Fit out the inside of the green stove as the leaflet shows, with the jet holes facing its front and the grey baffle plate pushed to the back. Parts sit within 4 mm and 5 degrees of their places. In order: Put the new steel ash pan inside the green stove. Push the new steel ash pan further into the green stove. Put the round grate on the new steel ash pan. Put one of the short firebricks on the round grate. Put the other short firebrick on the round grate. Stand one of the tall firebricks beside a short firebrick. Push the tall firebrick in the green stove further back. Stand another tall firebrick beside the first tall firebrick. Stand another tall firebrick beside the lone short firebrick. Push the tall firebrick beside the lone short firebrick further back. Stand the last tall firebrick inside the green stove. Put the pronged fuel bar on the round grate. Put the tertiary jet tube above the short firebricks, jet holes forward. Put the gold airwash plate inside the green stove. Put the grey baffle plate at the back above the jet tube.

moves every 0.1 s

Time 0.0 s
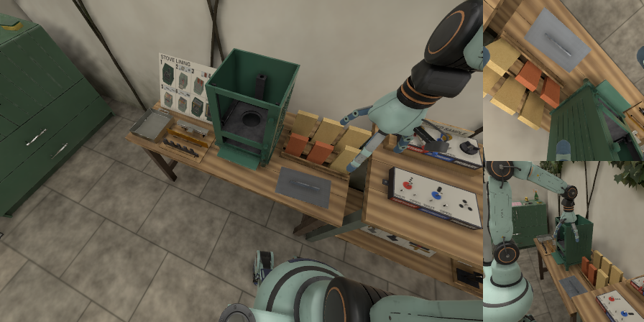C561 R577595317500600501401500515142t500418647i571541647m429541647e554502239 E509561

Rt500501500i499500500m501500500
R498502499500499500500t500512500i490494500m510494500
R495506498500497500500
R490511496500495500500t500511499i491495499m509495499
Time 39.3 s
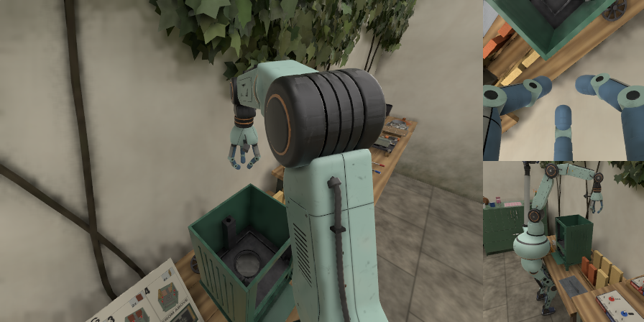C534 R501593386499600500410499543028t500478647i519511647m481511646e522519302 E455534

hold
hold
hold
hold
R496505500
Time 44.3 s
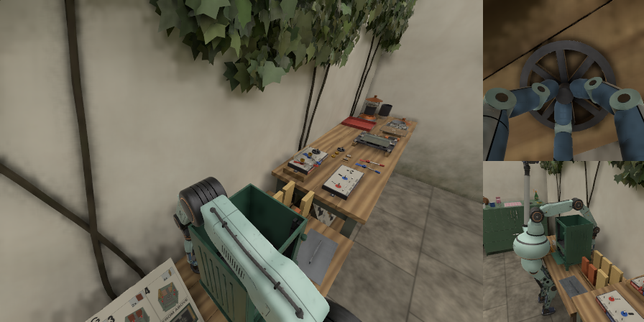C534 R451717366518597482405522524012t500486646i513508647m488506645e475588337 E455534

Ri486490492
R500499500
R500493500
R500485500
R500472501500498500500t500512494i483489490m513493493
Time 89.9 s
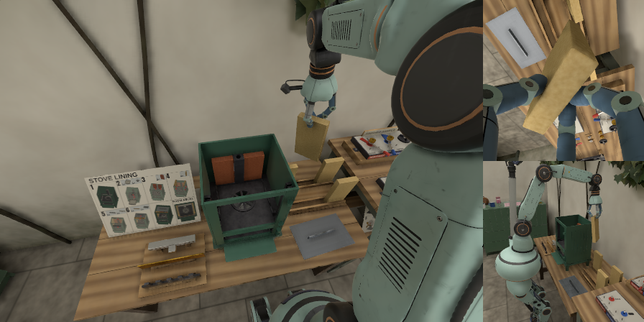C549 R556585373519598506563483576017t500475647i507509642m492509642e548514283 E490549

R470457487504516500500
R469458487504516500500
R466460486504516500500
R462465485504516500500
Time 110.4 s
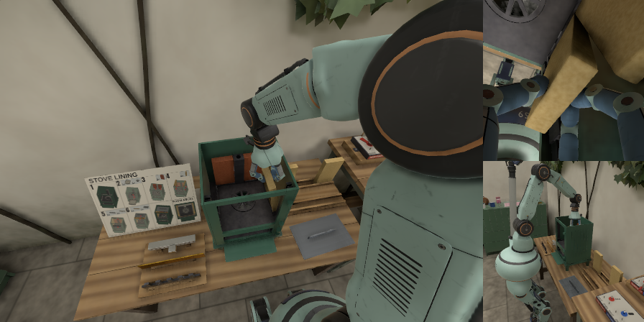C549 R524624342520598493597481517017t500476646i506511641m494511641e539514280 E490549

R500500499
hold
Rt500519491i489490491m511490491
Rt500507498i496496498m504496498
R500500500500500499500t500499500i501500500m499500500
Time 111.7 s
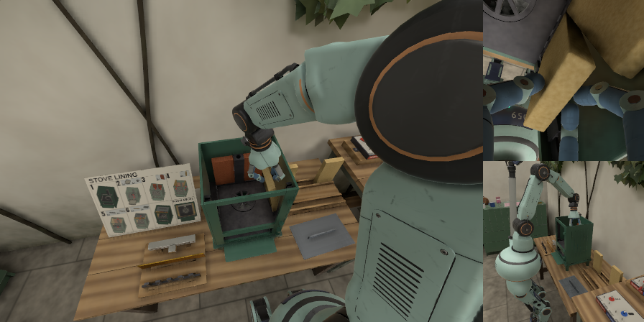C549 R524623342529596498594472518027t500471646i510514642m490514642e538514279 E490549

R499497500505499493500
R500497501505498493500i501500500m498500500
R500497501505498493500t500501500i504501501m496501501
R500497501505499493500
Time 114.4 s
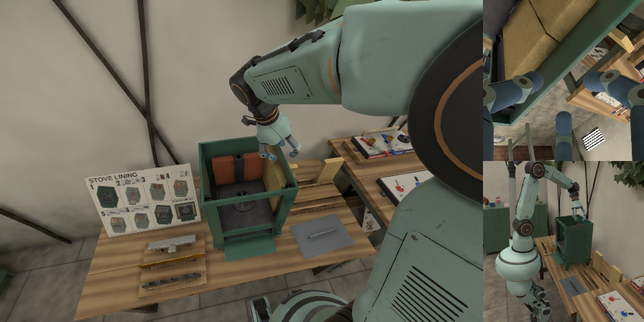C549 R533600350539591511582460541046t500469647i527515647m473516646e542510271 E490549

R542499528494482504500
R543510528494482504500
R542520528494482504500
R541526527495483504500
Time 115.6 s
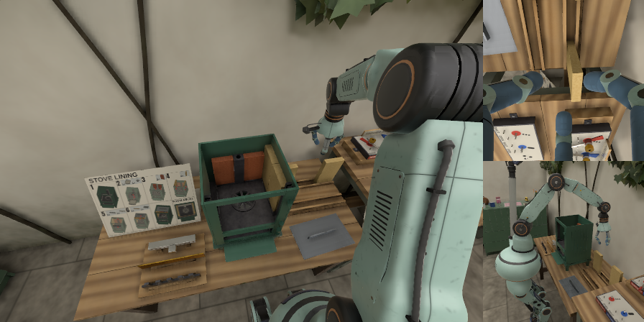C549 R584630385513599508531488594046t500469647i527515647m473516646e561529305 E490549

R539533523496483503500
R539534523497483503500
R537534522497482504500
R536535521497482504500
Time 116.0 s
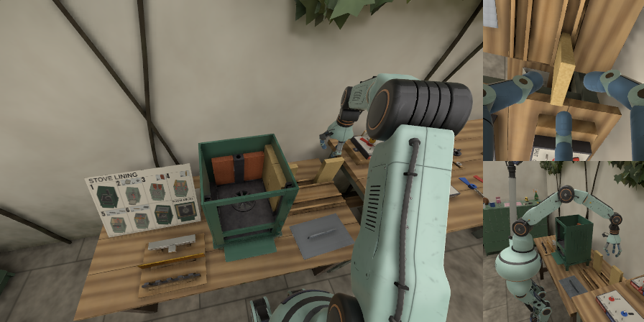C549 R601645395506600504506496600046t500469647i527515647m473516646e572547318 E490549

R531531518498484504500
R524527514498486503500
R515519508499489502500
R508513505499493501500
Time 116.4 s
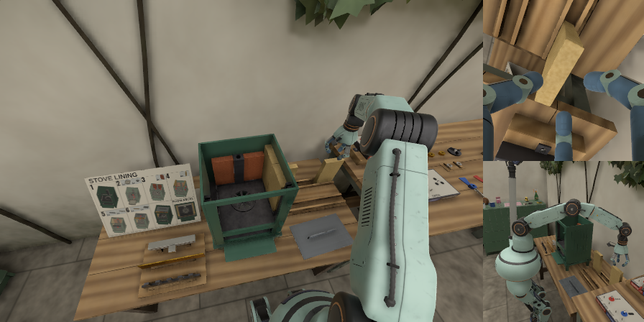C549 R611657401500600501485499599046t500469647i527515647m473516646e581565325 E490549

R504506502500497500500
hold
hold
hold
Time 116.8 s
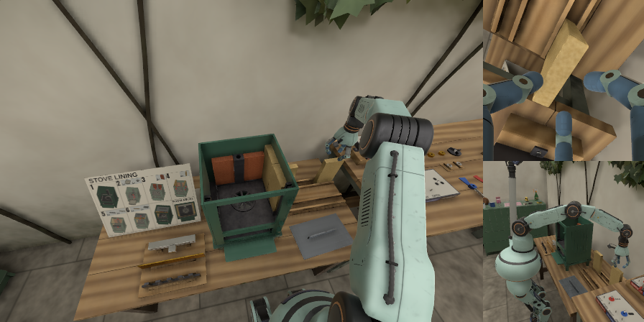C549 R612658402500600501482499598046t500469647i527515647m473516646e582567325 E490549

R499506500
R500513500
R500519500500499500500
R500521500t500506500i495497500m505497500
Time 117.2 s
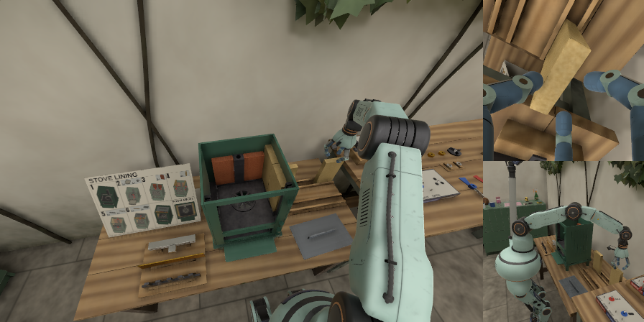C549 R612663402500600501481499598046t500469647i527515647m473516646e582569326 E490549

R500519500t500513500i490494500m510494500
R500514500i490494500m510494500
R500507500t500499500i490494500m510494500
R500503500t500510495i491493495m509493495
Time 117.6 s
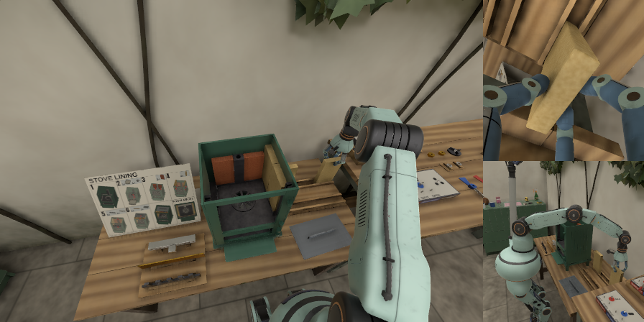C549 R612669402500600501481499598031t500476648i519513647m481513647e583572327 E490549

Rt500521489i482486487m518487487
Rt500530484i476483480m523483481
Ri481483484m518483485
Rt500530484i487482488m512482489
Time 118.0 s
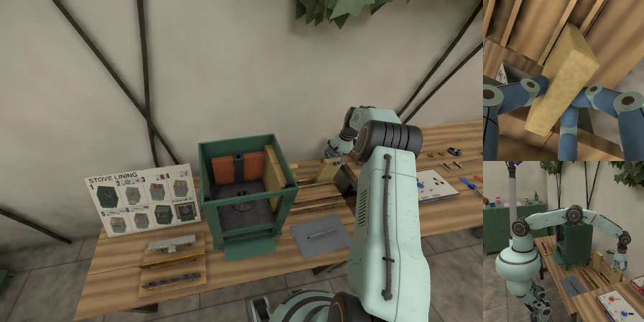C549 R612670402500600501481499598017t500476646i506511641m493511641e583573327 E490549

Rt500528486i491481491m509481491
Ri491480491
hold
Rt500529485i493480490m508480490
R500499500
R500493500i494479491m506480491
R499484500
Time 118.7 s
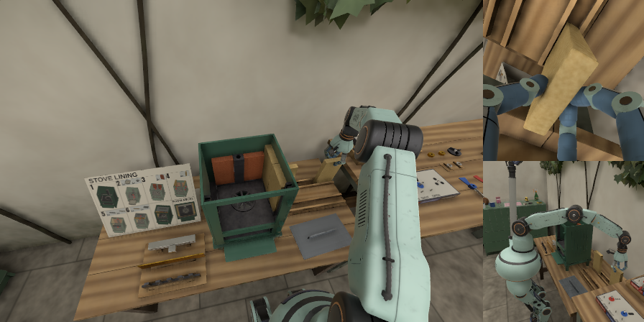C549 R612669402500600501481499598017t500475647i507510642m493510642e582572327 E490549

R497472500500502501500t500530484i495479491m505480491
R494463500500504502500
R485458500499508503500i497478491m504479492
R474456500499512504500
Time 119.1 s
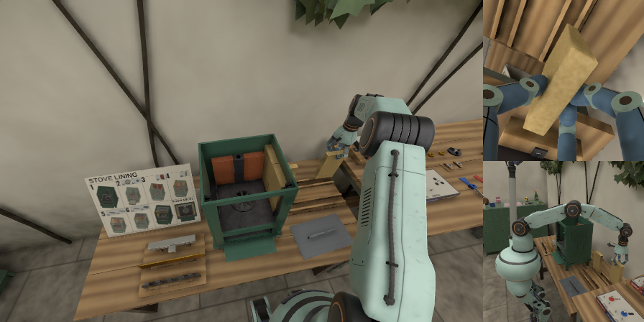C549 R609655402497600500487499599017t500475647i507510642m492510642e580564325 E490549

R467455501499514505500t500531483i498478492m502479493
R465456501499513505500
R463457500499513505500
R463457499499513505500i499478493m501478493
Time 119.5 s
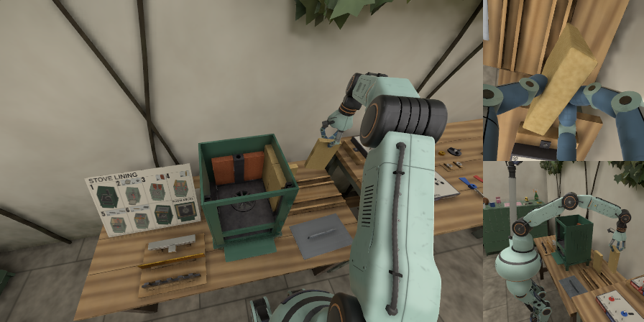C549 R593636402491600501508500600017t500475647i507509642m492509642e574553321 E490549

R463458499499513505500
R462458498499512505500
R462459497499512505500
R462459497499512505500
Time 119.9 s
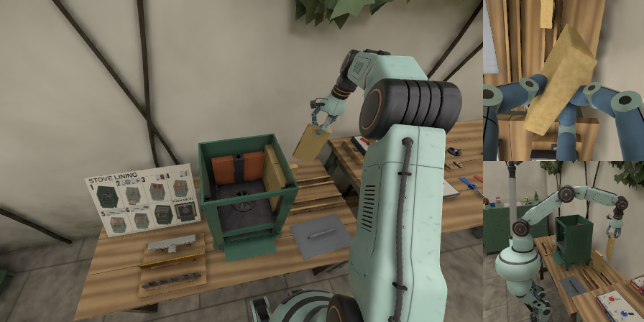C549 R577618401484599502527502596017t500475647i507509643m492509642e567543316 E490549

R462459497499513504500
R461459496499513504500
R462459495499512505500
R462460495500512505500t500532482m501479493
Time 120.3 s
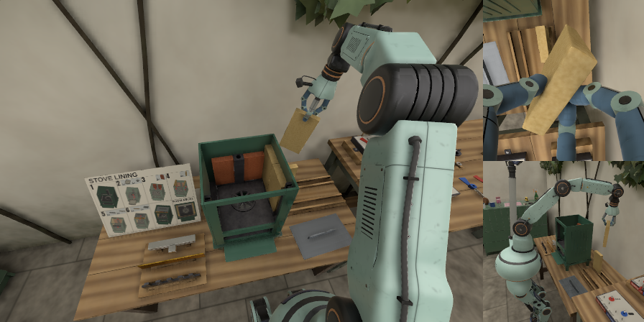C549 R560600399479598504544506589017t500475647i507509643m492509642e560535311 E490549

R462460494500512504500
R461459493500513504500
R461460493499513504500
R461460492499512504500
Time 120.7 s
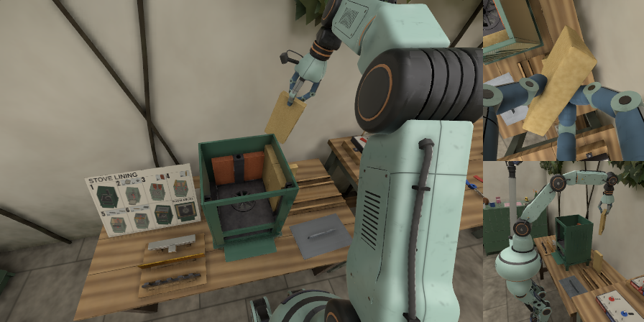C549 R545585397475596508559508581017t500475647i507509643m492509642e554529305 E490549

R461461491500512503500
R461462489500513503500
R461464485499513503500
R460467481497513502500t500533481i500478493
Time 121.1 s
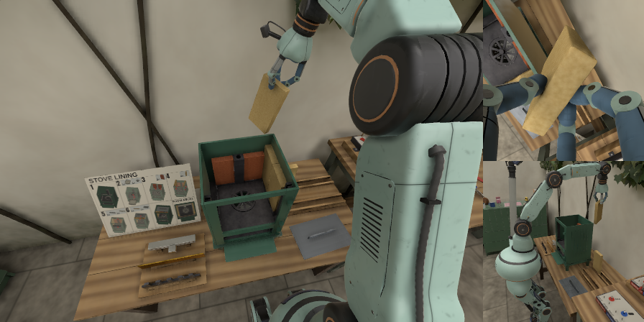C549 R525566391473595513574512566017t500475647i507509643m492509642e548524298 E490549

R461474473495513502500
R463481466494513501500
R465488459493512501500
R466494456492511501500
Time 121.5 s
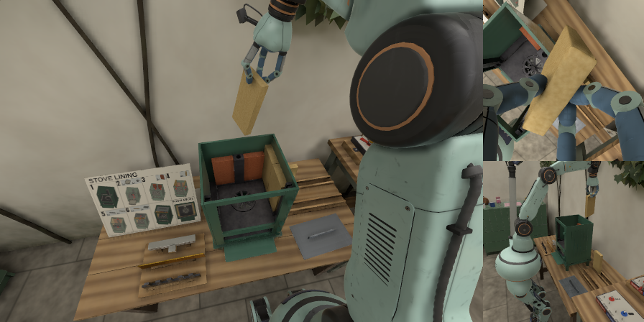C549 R509558377474596510585518549017t500475647i507509643m492509642e543517288 E490549

R467501456491511500500
R468507457491511500500
R470517461491512500500
R473527467491512499500
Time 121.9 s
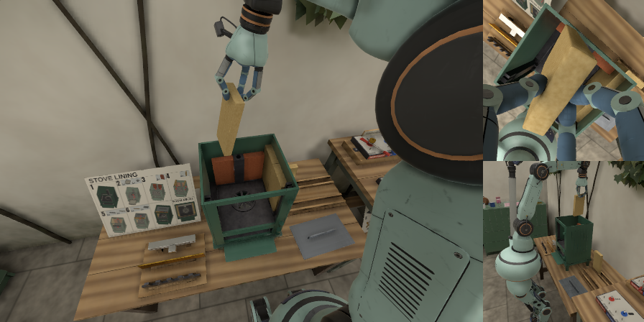C549 R496560360476597503592522534017t500475647i507509643m492509642e541512277 E490549

R478538477492510499500
R484546488494507499500
R491552495
R494554498
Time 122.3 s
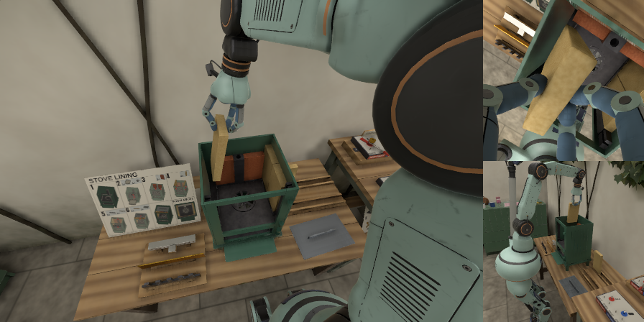C549 R488579351478597496596522519017t500475647i507509643m492509642e539512276 E490549

R495554499
R495553499
R496548499
R497541499
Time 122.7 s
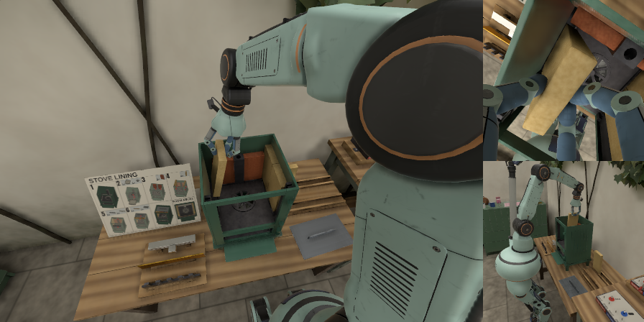C549 R485605351478597496596522519017t500475647i507509643m492509642e536515281 E490549

R498530499
R498518499
R499508500
hold
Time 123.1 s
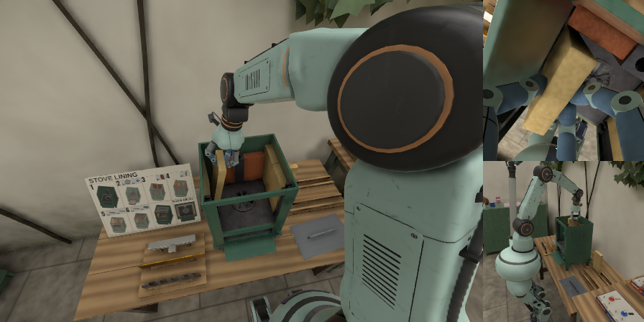C549 R484615351478597496596522519017t500475647i507509643m492509642e535516284 E490549

R500499500500501501500
hold
hold
R499503499
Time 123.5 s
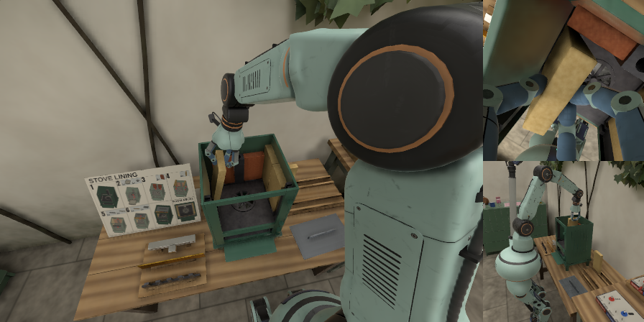C549 R484615351477597496596523518017t500475647i507509643m492509642e535516284 E490549

R497508498501500501500
R496512499502500502500
R496513499502500502500
R498512499
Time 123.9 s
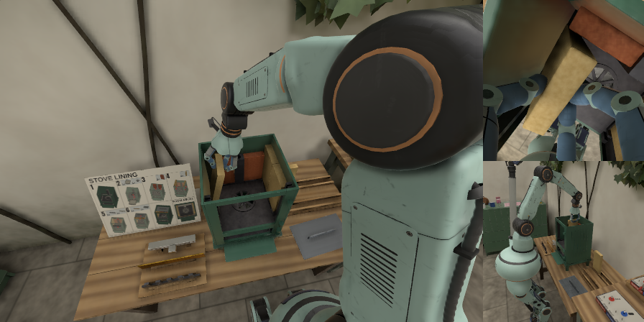C549 R483620350476597498595524518017t500475647i507509643m492509642e534517285 E490549

R499510500
R501509500
R501508500
hold
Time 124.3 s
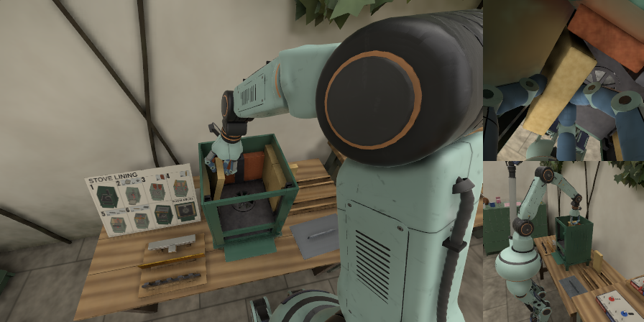C549 R482624350475597498595524518017t500475647i507509643m492509642e533518286 E490549

R500500500
Rm500479494
hold
R500501500t500526487i498485495m502486496
R500501500500499501500t500509497i499496499m501496499
R500500499t500499500i501500500m499500500
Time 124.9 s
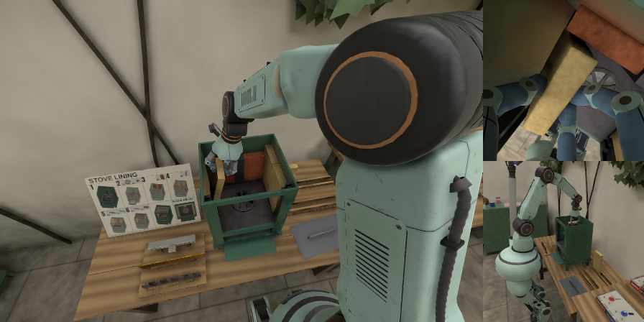C549 R482624350474597498595525519018t500474647i507510643m492510643e533518286 E490549

R500500499500500501500t500497500i503501500m497501500
R499500499499500502500t500495499i505502500m495502500
R499500500499500503500t500496499i514504502m487504502
R500499501499500504500i515504503m486504503
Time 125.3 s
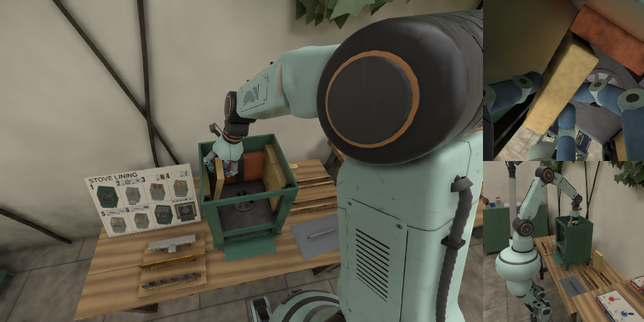C549 R482624350471596497594529519031t500469647i515513644m485512643e534518287 E490549

R499498500498500506500t500502500i511502503m489502503
R499497500497500507500t500504500m494501502
R499498500497500508500i502500501
R498498500497500508500m499500501
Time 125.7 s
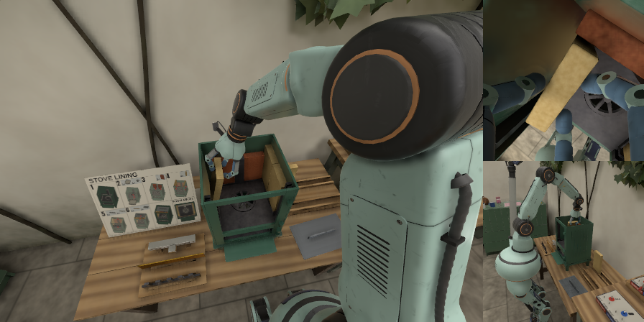C549 R481623350461592494590539517039t500472646i523514646m477514646e535518288 E490549

R495497499498500508500
R492496499499500507500
R490495498499500505500
R490496498499500504500
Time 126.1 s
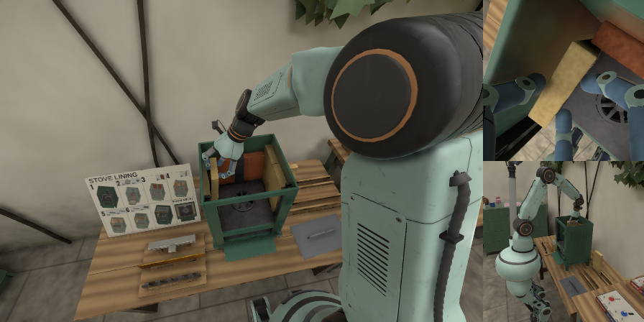C549 R477621349453588492586548517039t500472646i524514646m476514647e536519288 E490549

R493498499
hold
hold
hold
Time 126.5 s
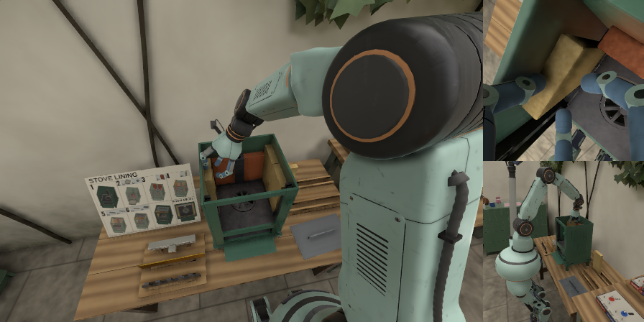C549 R476621349452587492586549516039t500472646i524514646m476514646e535519288 E490549

R504498494500500501500
R507497486501500502500
R511495476502499502500
R513497469503499503500
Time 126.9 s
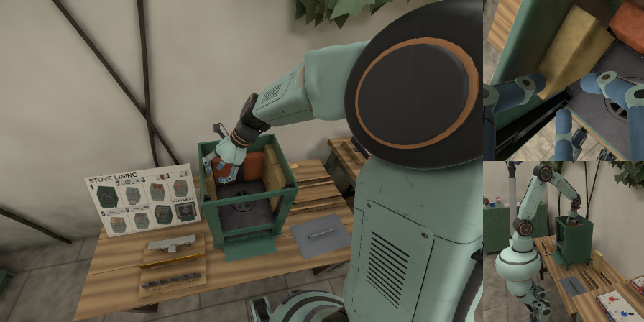C549 R480620342450586493584551518039t500472646i524514646m476514646e538515283 E490549

R512510468503499503500
R509526474503500502500
R503541485503500501500
R498549495504500501500
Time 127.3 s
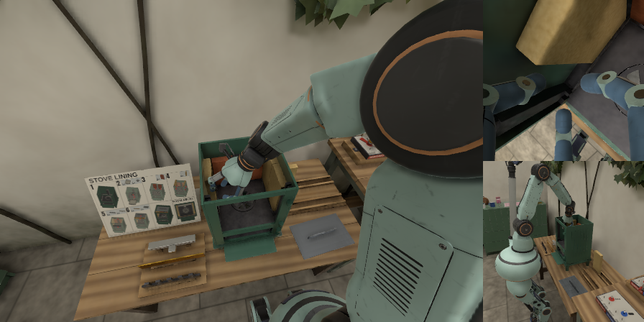C549 R483630333447585497583552521039t500472646i524514646m476514646e539514280 E490549

R495548501503500500500
R495540505503501499500
R495526510
R496513514
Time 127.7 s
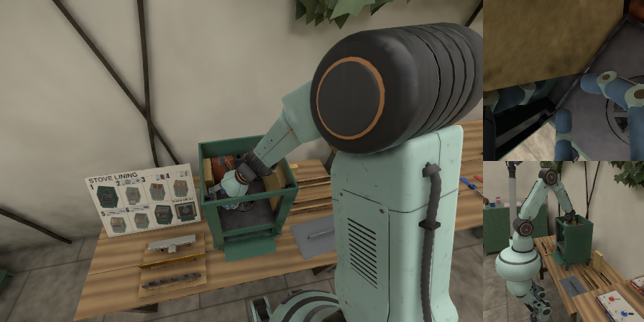C549 R480647336447585501583551522039t500472646i524514646m476514646e534521292 E490549

R496506516
R497503517
R497502517
R497502515
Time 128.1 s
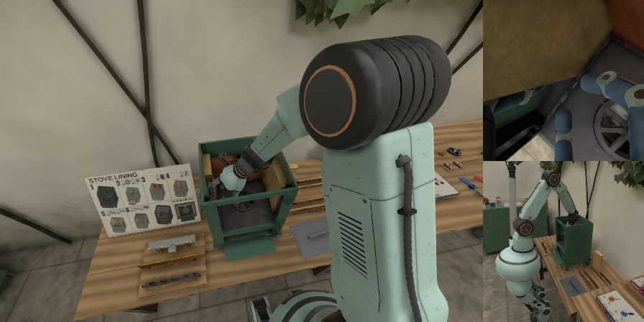C549 R479649343447585501583551522039t500472646i524514646m476514646e533524296 E490549

R498501509
hold
hold
hold
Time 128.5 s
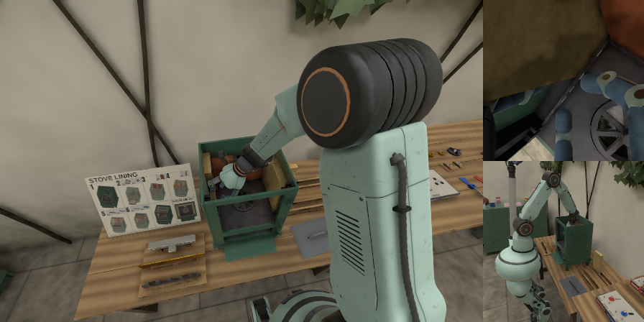C549 R479649344447585501583551522039t500472646i524514646m476514646e532525298 E490549

R504496499
R510491496501500500500t500497500i503502500m497502500
R517482493502496499500t500496500
R523473493503492499500t500497500i503501500
